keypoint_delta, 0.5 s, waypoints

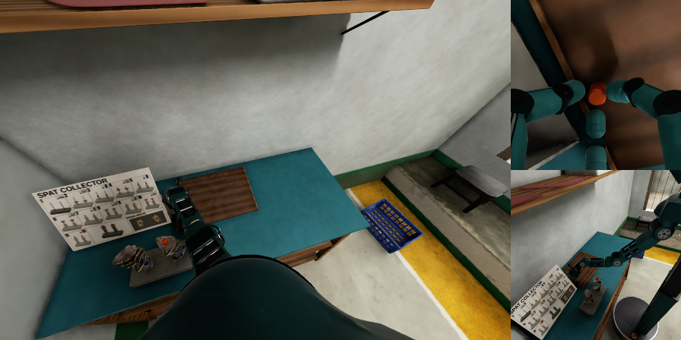R -388 789 420, -11 99 13, 81 16 -57, 24, tips 0 -20 152, 17 10 152, -18 10 152. Base. Camera 828, 0 77 64, 100 0 0

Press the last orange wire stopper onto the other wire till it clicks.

R501508500518503488481496514t500505499i495497499m504497499 B500500500
